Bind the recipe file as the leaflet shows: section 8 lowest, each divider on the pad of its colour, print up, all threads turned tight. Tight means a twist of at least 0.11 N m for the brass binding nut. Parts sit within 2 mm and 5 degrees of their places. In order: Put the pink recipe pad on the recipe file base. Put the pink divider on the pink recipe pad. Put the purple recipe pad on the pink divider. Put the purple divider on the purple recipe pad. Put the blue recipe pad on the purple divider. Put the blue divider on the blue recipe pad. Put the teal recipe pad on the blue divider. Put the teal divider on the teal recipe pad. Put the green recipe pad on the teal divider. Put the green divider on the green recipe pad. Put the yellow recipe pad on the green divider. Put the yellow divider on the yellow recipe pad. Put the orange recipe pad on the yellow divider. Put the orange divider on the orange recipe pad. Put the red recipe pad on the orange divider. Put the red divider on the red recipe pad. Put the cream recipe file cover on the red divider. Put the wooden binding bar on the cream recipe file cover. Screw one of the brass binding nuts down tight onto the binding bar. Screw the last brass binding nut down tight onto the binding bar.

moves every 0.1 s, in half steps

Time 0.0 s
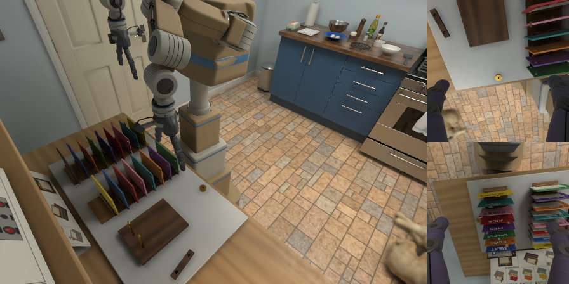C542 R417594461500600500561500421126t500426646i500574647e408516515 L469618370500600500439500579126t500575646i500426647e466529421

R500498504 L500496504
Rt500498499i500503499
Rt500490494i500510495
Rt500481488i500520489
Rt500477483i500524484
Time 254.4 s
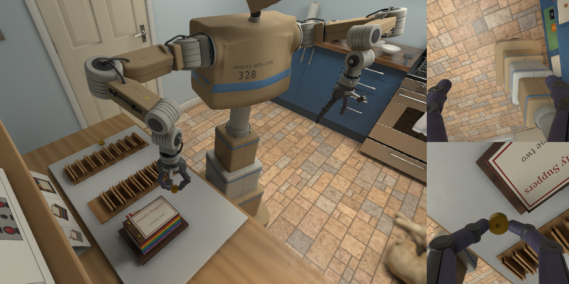C542 R468658365501600501400501499022t500482646i500520646e427569391 L623626436498600502412499453126t500572646i500429647e659548473

R403474420499532502500
R402474417497532503500
R403476420497532503500
R409478426498528504500
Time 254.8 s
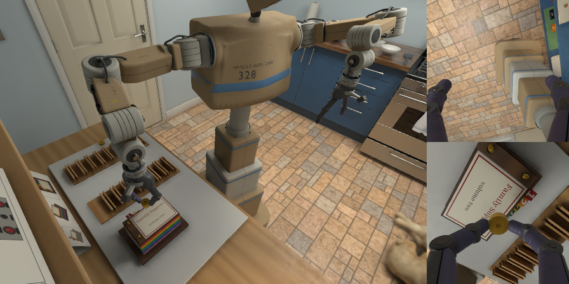C542 R447654348502600501403501522022t500482646i500520646e425569393 L623626436498600502412499453126t500572646i500429647e659548473

R431480442
R454484460498502504500
R477490482e517492485
Re509490493
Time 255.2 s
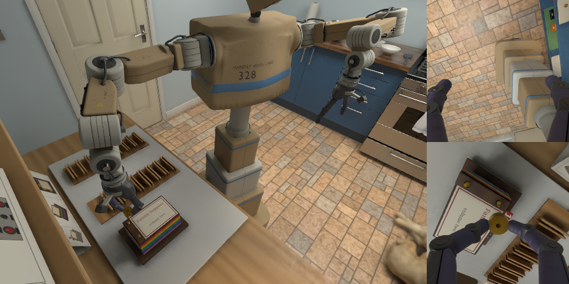C542 R438652340501600501403500525022t500482646i500520646e429567390 L623627436498600502412499453126t500572646i500429647e659548473

R499496502497498501500
hold
hold
R499504491
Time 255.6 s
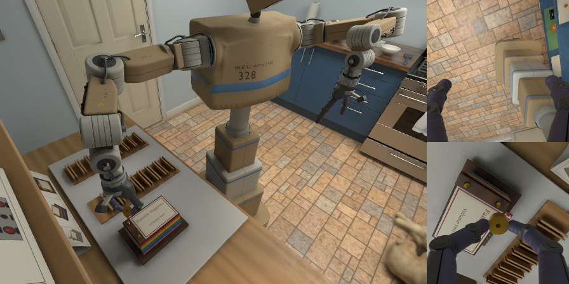C542 R438652339501600500403501525022t500482646i500520646e428566390 L623626436498600502412499453126t500572646i500429647e659548473

R497510481
R497512486
R498512495
R500512500
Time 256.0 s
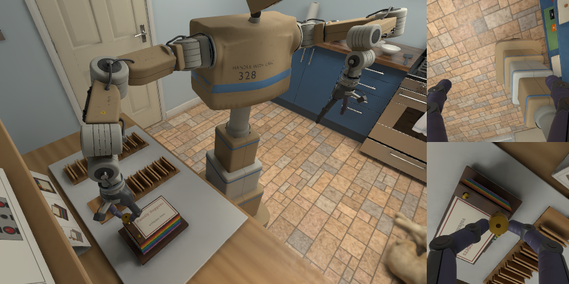C542 R438655336501600500403500525022t500482646i500520646e432567387 L623627436498600502412499453126t500572646i500429647e659548473

R498512504
R500510504
R501510503
R501510503
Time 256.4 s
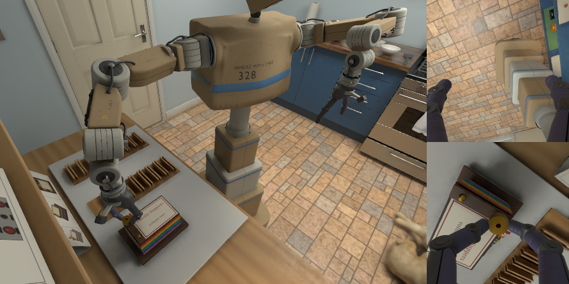C542 R437659336500600500403500525022t500482646i500520646e432569386 L623626436498600502412499453126t500572646i500429647e659548473

R501508503
hold
R500498504
hold
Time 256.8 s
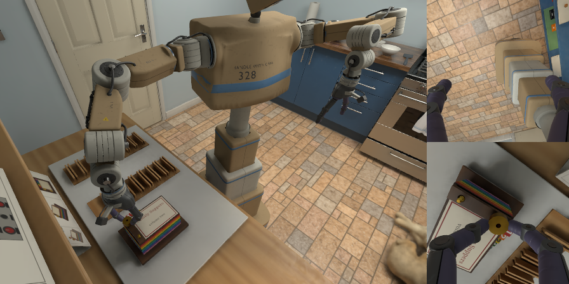C542 R437660336500600500403500525022t500481646i500520646e433569386 L623626436498600502412499453126t500572646i500429647e659548473

hold
hold
hold
R502494505
hold
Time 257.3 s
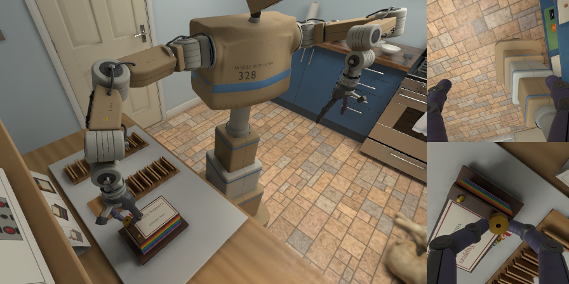C542 R438660336500600500403501525022t500482646i500520646e432569386 L623626436498600502412499453126t500572646i500429647e659548473

hold
hold
R500500504t500509497i500484494
R500504504500502500500t500510497
R501502503500508500500
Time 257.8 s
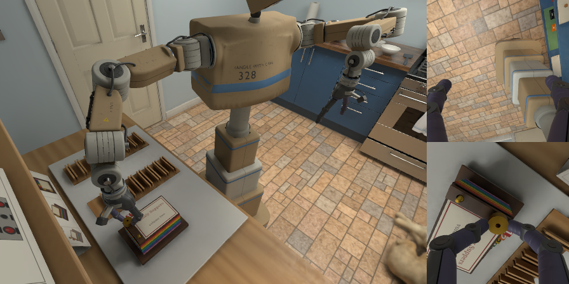C542 R437661336501600500403500526021t500481646i500519646e432569386 L623626436498600502412499453126t500572646i500429647e659548473

R501498503500516500500t500511496
R501496503499536502500
R501496503499558502500
R501496503500584500500
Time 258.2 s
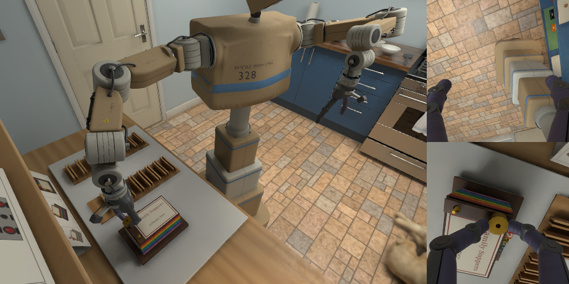C542 R438661336500600500417500556021t500481646i500519646e433570386 L623626436498600502412499453126t500572646i500429647e659548473

R501496503500602500500
R500496504500610500500
R500496504500614500500
R498496504500614500500
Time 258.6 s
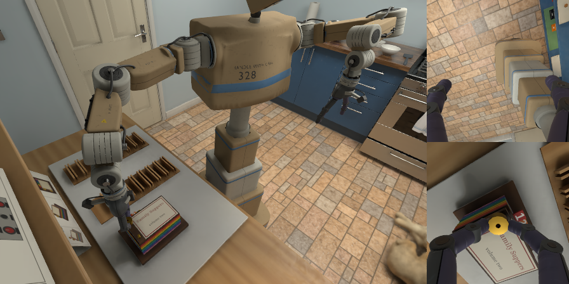C542 R438661336500600500483500599021t500481646i500519646e433572386 L623626436498600502412499453126t500572646i500429647e659548473

R498496504499614502500
R500496504499612502500
R500498504500614500500
R500496506500614500500
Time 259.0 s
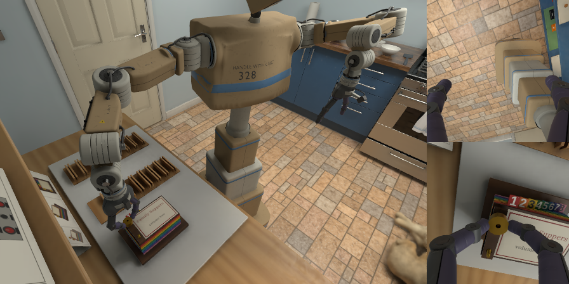C542 R437661336500600500562500579021t500481646i500519646e432574386 L623626436498600502412499453126t500572646i500429647e659548473

R500496506500614500500e504502495
R500496506500612500500
R500496506500612500500e506498496
R500496506500614500500
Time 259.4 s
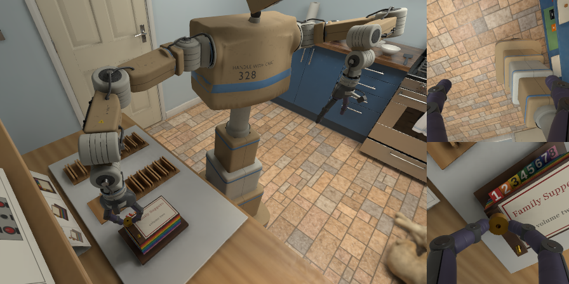C542 R437661336500600500600500508021t500482646i500519646e432574387 L623626436498600502412499453126t500572646i500429647e659548473

R501496507500612500500e505498493
R501496507500614500500
R501496507500614500500
R501496507500612500500e505500493
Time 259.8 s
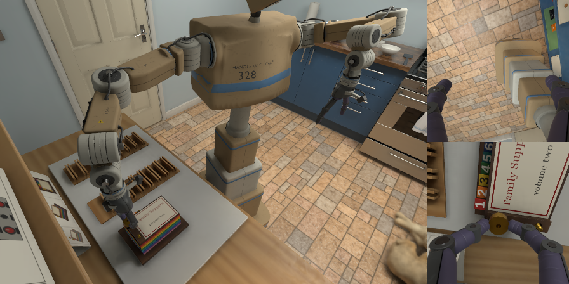C542 R437661336500600500572500431021t500482646i500520646e432574387 L623626436498600502412499453126t500572646i500429647e659548473

R502496505500610500500
R502496505500612500500
R504496506500612500500e506498496
R504496506500612500500
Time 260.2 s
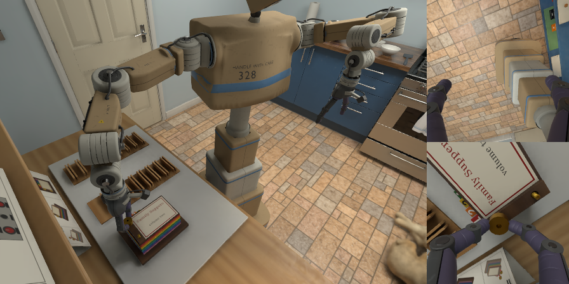C542 R437661336500600500499500400021t500482646i500520646e432574387 L623627436498600502412499453126t500572646i500429647e660548473

R503496503500612500500
R503496503500614500500e509500495
R503496503499606502500
R503496503499574502500
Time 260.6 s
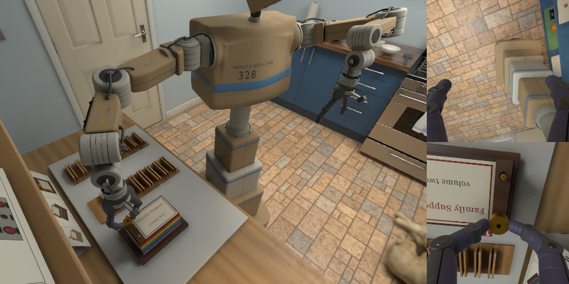C542 R437661336500600500429500430021t500482646i500520646e432574386 L623626436498600502412499453126t500572646i500429647e659548473

R501496503498540499500
R500496504498516499500
hold
hold
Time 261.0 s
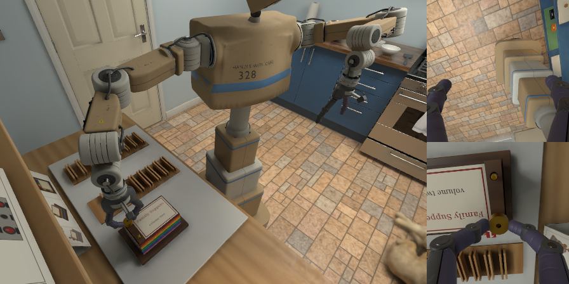C542 R437661336500600500421500438021t500482646i500520646e432575387 L623626436498600502412499453126t500572646i500429647e659548473

R501496503500498500500t500507498i500487496
R501496503500492500500t500502499i500496499
R503496503500484500500t500499500i500501500
R503496503500478500500t500497500i500503500
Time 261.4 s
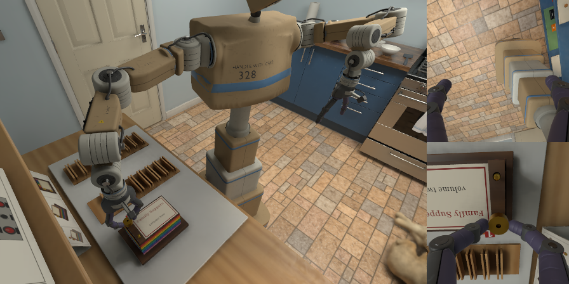C542 R437661336500600500426500432024t500480646i500521646e432574387 L623626436498600502412499453126t500572646i500429647e659548473

R500496504500464500500t500496500i500505500
R500496504500448500500
R500496504500422500500t500497500i500502500
R501496503500400500500t500498500
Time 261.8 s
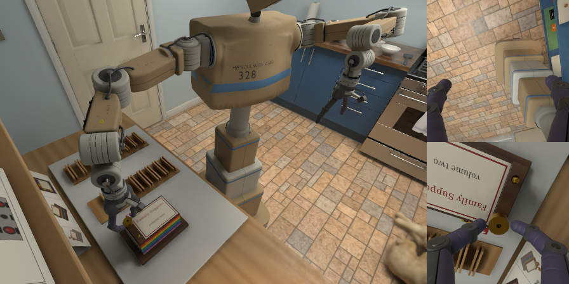C542 R437661336500600500465500406032t500476646i500525646e432574387 L623626436498600502412499453126t500572646i500429647e659548473

R501496503500388500500t500498500
R501496503500388500500e507488494
R502496505500388500500
R500494504500390500500
